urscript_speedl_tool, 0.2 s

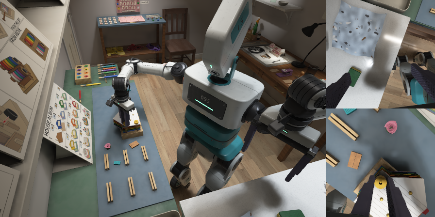R -187 792 791, 0 100 1, -75 0 66, 25. L 325 509 355, 0 100 0, -68 0 73, 128. Base. Camera 912, 2 65 76, 100 -3 0

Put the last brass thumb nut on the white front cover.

speedl(in_tool([0.000, 0.000, 0.000, -0.03, 0.01, 1.91]), a=5) # right
rq_move(255) # right
speedl(in_tool([0.000, 0.000, 0.000, 0.00, 0.00, 0.00]), a=5) # left
rq_move(0) # left
set_base([0.000, 0.000, 0.00])
